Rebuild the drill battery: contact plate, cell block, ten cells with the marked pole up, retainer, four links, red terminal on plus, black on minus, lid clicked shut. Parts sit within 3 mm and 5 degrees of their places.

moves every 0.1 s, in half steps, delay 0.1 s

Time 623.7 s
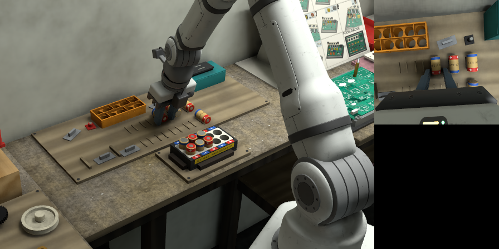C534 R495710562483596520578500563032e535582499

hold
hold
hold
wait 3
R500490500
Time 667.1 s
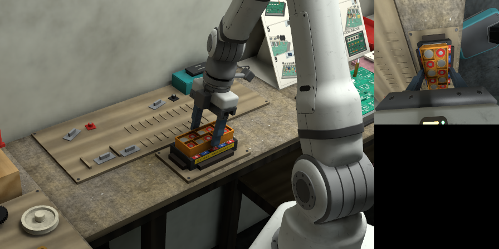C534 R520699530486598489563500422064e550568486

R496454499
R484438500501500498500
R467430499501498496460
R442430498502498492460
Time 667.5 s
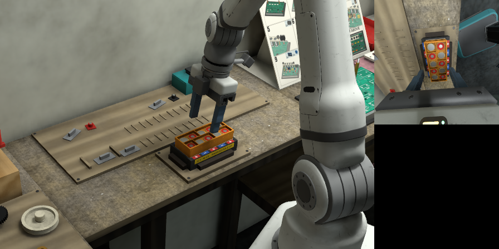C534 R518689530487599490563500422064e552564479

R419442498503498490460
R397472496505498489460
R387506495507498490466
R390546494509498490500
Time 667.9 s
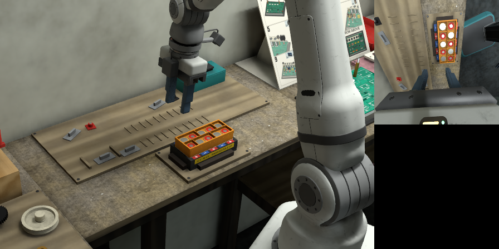C534 R500679529495600493564498423040e547563474

R400574495508498494500
R418586496507498496500
R437584497507498498500
R457566496504498499500
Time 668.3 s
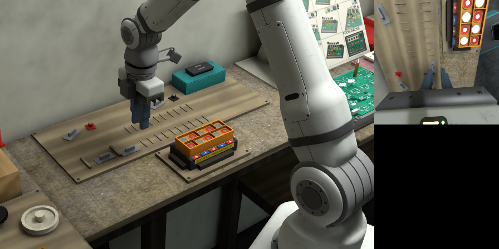C534 R481694528500600498565498424020e531572480

R476544497
R490520499
hold
hold
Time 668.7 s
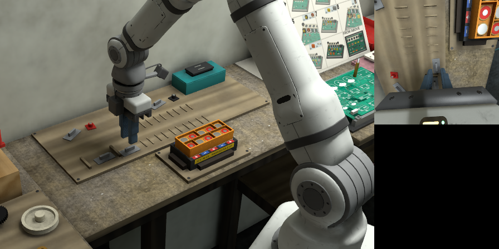C534 R476702528500600499566499424020e523578484

hold
hold
R502510501502500501500
R502520501
R502530501
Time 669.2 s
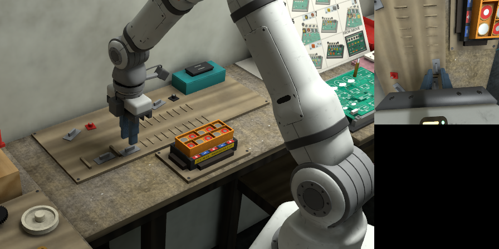C534 R476703528500600500566500424020e523578484

R500532500
R500526500
R500514500
R502506501
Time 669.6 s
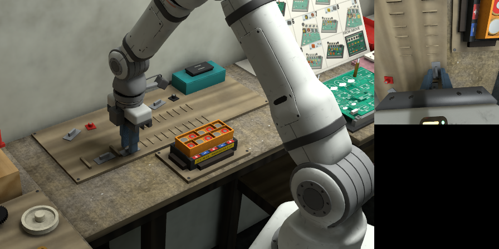C534 R476709528500600500566500424020e521580486

hold
R500500500
R500500500500500500480
hold
hold
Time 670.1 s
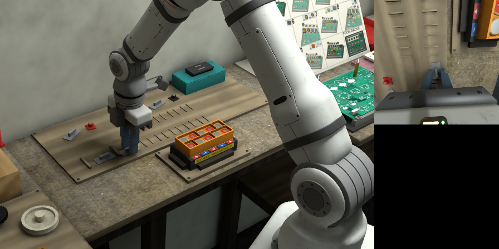C534 R476709528500600500566500424020e521581486

R500498500
hold
hold
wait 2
R500494500
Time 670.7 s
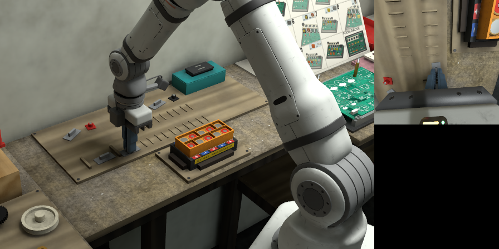C534 R476709528500600500566500424005e521581486

R502486501
R508472500
R521460500498502499500
R542448499494502498500
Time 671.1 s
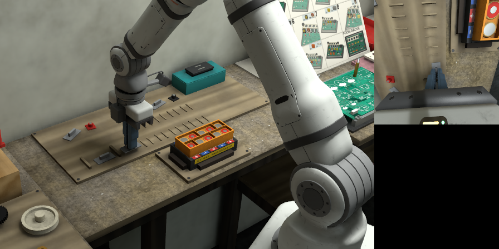C534 R477705528500600500566500424005e522579485

R563444497491502495500
R586444497489502495500
R601452497487504494500
R599468495487504496500
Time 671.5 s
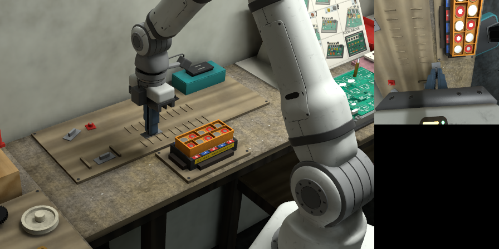C534 R492694528502600494564494423005e532572482

R589484494487502496500
R568498494488500497500
R547504497492500498500
R523510498
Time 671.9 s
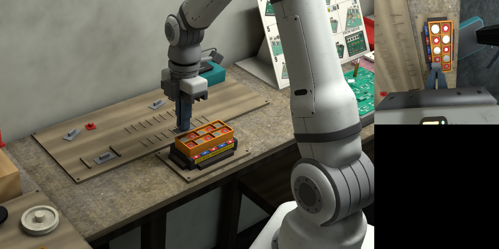C534 R508691527504599485563486423005e542568481

R509510498
hold
R500502500
hold
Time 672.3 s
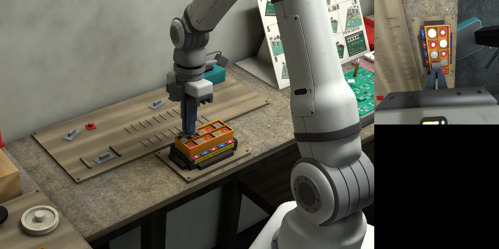C534 R510693526504599484563485424005e543568482

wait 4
R500502500499502502500
R500506500498502501500
R500508500
R498508499
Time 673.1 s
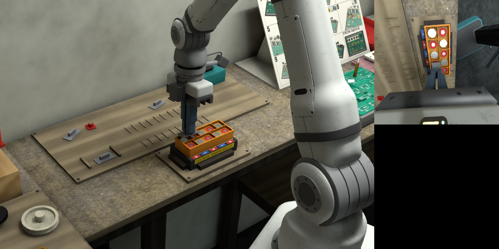C534 R510694526503599484562485423005e543568483

R500506500502500501500
R501504502506500502500
R501502502510500503500
R500502500515500504500
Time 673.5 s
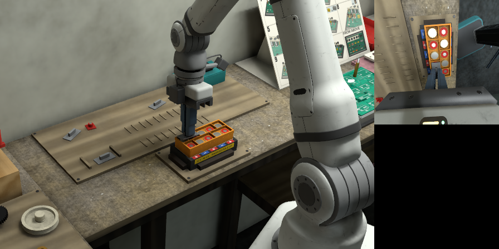C534 R510695527503599485562486423005e542569483

R500504500518500503500
R501504498518500503500
R501504498513500504500
R501502498
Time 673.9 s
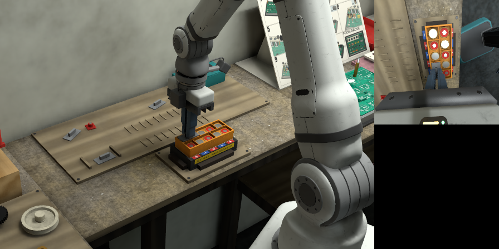C534 R510696527501600496562496422005e543567479

R500504500502500501510
R498502499500500500509
R500500500
hold
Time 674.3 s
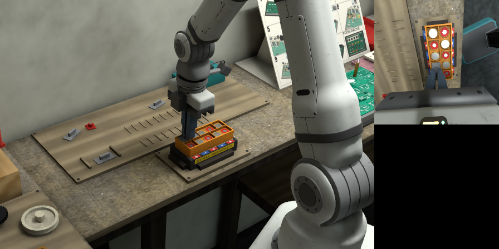C534 R510697526500600499562500422008e543566479

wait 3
R500500500
hold
hold
R500492500
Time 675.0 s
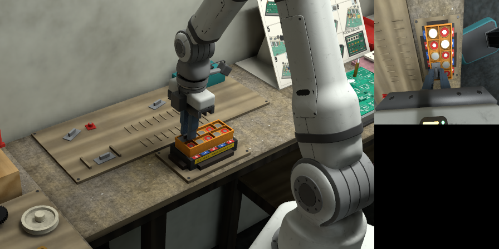C534 R510697526499600499562500422014e544566479

R498484499
R486472498
R469464498500500500506
R443462494
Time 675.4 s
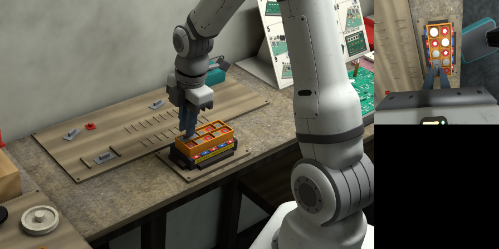C534 R508692526499600499562500422014e544565477

R420468490500498500500
R396484485
R384504484500498500500
R380528483500496500500
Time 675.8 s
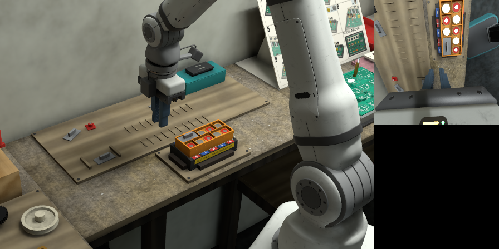C534 R491687524500600499563500423015e539566474

R384546484
R400554484502498501500
R420554488
R444542491
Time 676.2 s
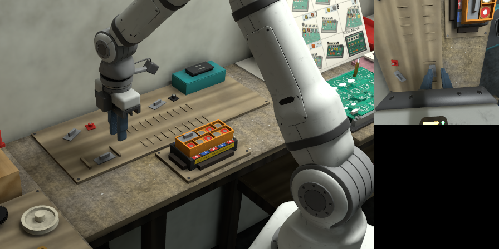C534 R469696521501600500565500424020e524574478

R466530495499498502500
R484514498
hold
hold
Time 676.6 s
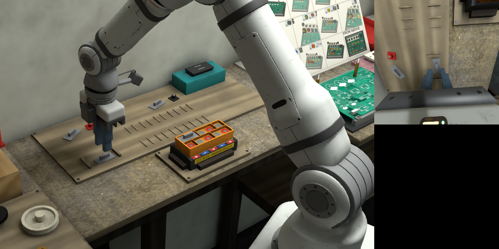C534 R462702520500600500566500424020e516580480

hold
hold
R502508501
R502520501
R502530501
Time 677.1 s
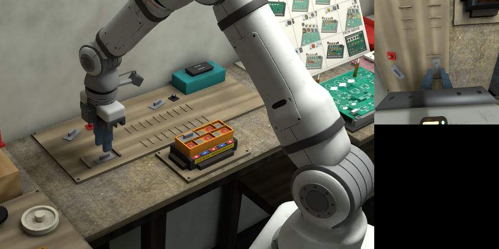C534 R462703520500600500566500424020e516580480

R502534501
R502526501
R500514500
R500506500
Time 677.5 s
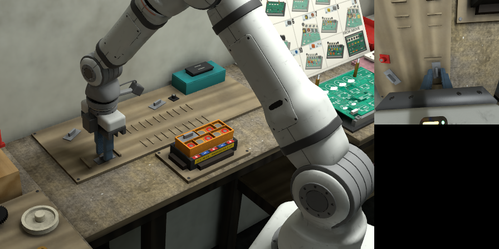C534 R463709520500600500565500424020e514583482

hold
hold
R500498500500500500480
hold
hold
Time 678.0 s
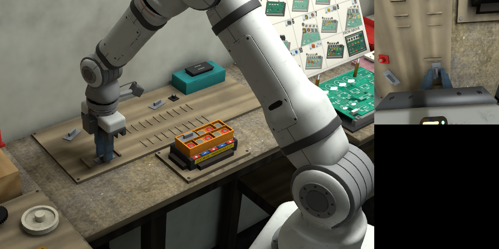C534 R463709520500600500565500424020e514583482

hold
hold
hold
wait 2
R500492500
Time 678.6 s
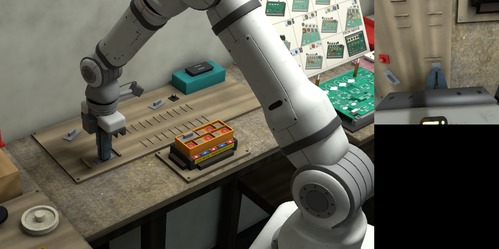C534 R462709520500600500566500424005e514583482

R502482499
R514466502
R530454504498500499500
R556444507495502496500
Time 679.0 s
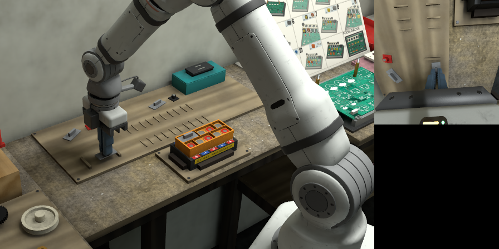C534 R464704520500600500565500424005e516581481

R581444508493502496500
R605448511491502495500
R623454514491502495500
R631464514489502495500
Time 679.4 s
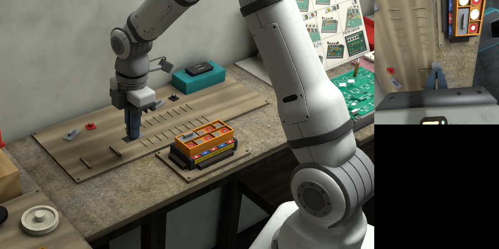C534 R482693522502600495564495424005e528573479

R634476513489502495500
R626488510488502497500
R614500509490502497500
R588510506492502498500
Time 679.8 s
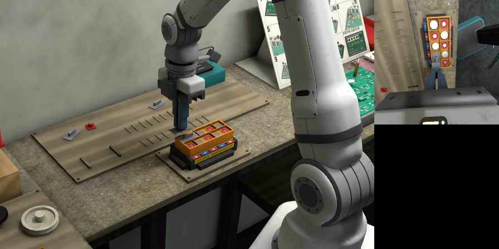C534 R508689525503599487563488423005e542566478

R561518505494502498500
R532518503
R512514501
R502508501
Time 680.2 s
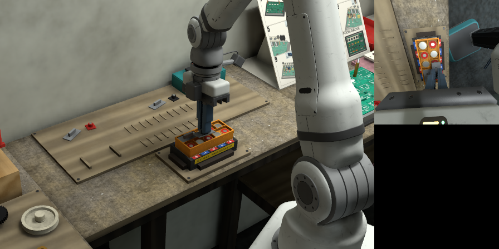C534 R520692526504599484562485423005e547566480

R500504500
hold
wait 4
R500502500
R500506500499500502500
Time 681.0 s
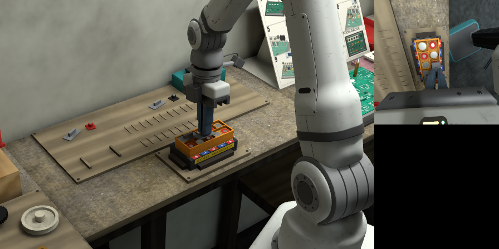C534 R520693526504599484562485423005e547566481

R500508500
R500508500
R500506500502500501500
R499504502506500502500
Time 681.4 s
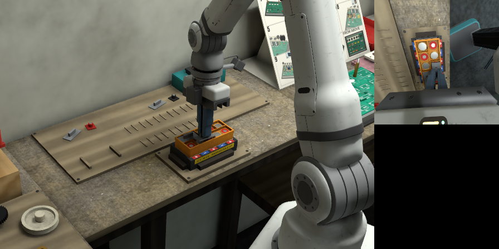C534 R520695526503599483562485423005e547567482

R499502502512500503500
R499502502515500504500
R500502500518500503500
R501504498518500503500
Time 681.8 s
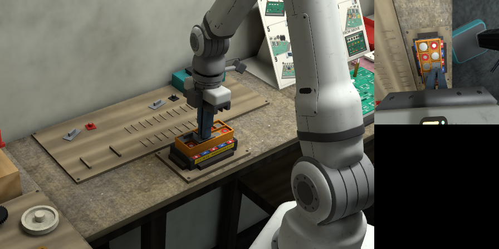C534 R520695526501600492562493422005e547566480

R501504498513500504500
R501506498508500502500
R500504500502500501510
R500502500500500500509
